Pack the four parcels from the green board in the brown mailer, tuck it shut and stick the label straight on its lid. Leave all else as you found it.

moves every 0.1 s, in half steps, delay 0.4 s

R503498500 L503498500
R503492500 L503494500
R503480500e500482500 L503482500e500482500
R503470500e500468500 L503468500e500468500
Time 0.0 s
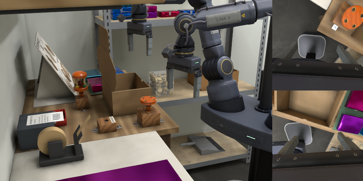C521 R503573557500600500437500578110e572517593 L539593485500600500437500578110e616522480

R503470500e500466500 L503468500e498466499
R503480500e500480500 L503482500e498480499
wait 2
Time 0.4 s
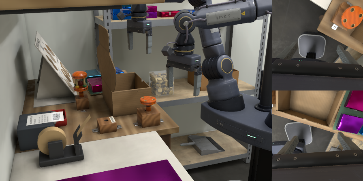C521 R502570557500600500437500578110e572516593 L539590485500600500437500578110e616521480

hold
hold
R514504481500514500496 L520494480499514504500
R524510460500526500500 L538492458500528507500
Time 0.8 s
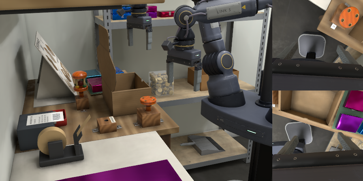C521 R502568557500600500437500578110e572511593 L539587485500600500437500578110e616516480

R529510449500532500500 L547492445501534508500
R525510452500532500500 L546494450501534508500
R524512453500534500500 L546492450501534508500
R524512456500534500500 L543492450501534508500
R527512453499534502500 L545492448501536508500
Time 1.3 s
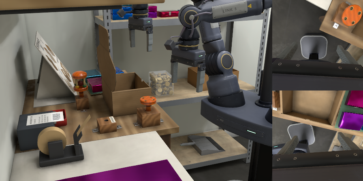C521 R505569553500600500445500583110e572511593 L542587480498600500445499584110e621514477

R525512452499532502500 L546494450501534508500
R525512452500532500500 L546492450501534508500
R525512452500532500500 L546492447500534510500
R525512452500534500500 L547492445500536510500
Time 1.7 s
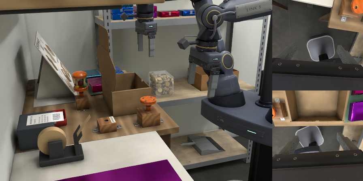C521 R509571544500600500465500594106e571511591 L550586471492600502466495594110e634512470

R526512450500534500500 L549492446500536507500
R525514452500532500500 L547492448500534507500
R526514450500532500500 L549492446501534508500
R526512450497534500500 L549492446501536508500
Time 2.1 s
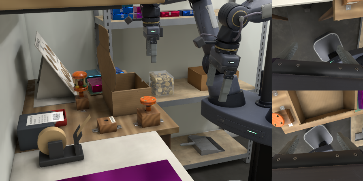C521 R514575532500600500492500600106e568511589 L561584458486599507495493600110e646511465

R526512450497534500500 L549492446500536510500
R526512454500532500500 L546492450500534510500
R525512452500534500500 L546492450500536507500
R524512453500534500500 L545492451500536507500
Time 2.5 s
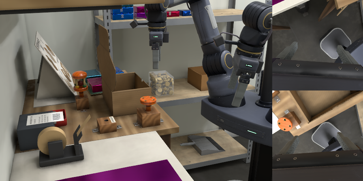C521 R519578521500600501517499599106e564511584 L571583446482598512522492597110e655511463

R523512455500532500500 L544494453501534508500
R523512455499532502500 L544494453501534508500
R523512455497532500500 L544494453499534509500
R523510458498530499500 L543492457500532507500
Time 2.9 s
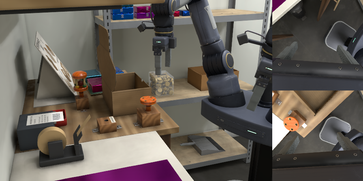C521 R525581510500600501541499591106e561512578 L581581434479596518548494588110e660511462

R520510462500528500500 L540492462500528507500
R512506479500516500500 L521496478499516504500
L506498495
R500498503
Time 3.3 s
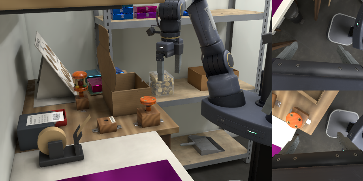C521 R529584499500600500562500578106e559512571 L590580423478595524569498573110e661512461

hold
L502500501500500500500
hold
hold
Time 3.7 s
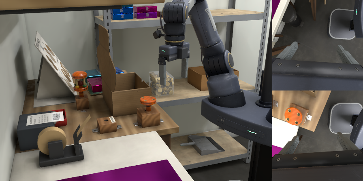C521 R532585494500600501572499569106e558513567 L595579417478594527578500563110e661513459

R502498504
hold
hold
hold
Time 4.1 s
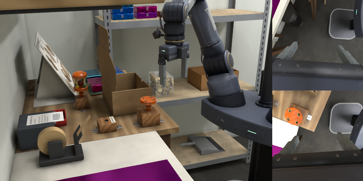C521 R532585494500600500572500570106e558513567 L595579418478594527578500563110e661513459

B500497497
B502488489
B504476478
B505464467
B506454458
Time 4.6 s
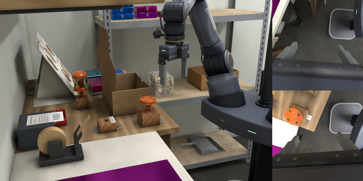C521 R532585494500600500572500570106e558513567 L595579418478594527578500563110e661513459

B507446451
B507440446
B507436443
B507438444
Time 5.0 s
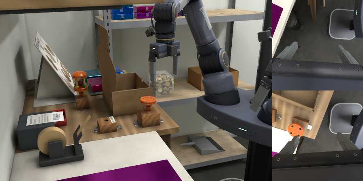C521 R522585507500600501576499565106e553513578 L580579427480594528582500558110e648513464

L504498501 B507440445
B506447451
B505457460
B505467470
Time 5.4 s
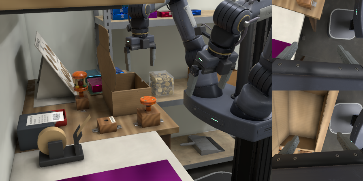C521 R501585544500600500585499552106e542513609 L545579455485594531590500544110e619513481

B504479481
B501491492
hold
hold
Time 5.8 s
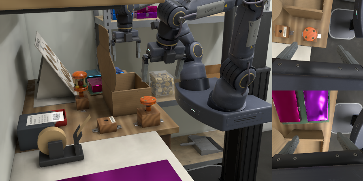C521 R486585581501600500592500539106e537513639 L517579487490594532595500531110e594513501

hold
hold
hold
hold
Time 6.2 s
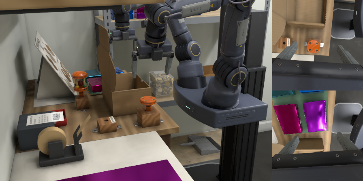C521 R484585589500600500593500536106e536513646 L512579494491594533596500527110e588513506

R501532498
R501566496500498500500
R501586496500496500500
R502588494499496502500
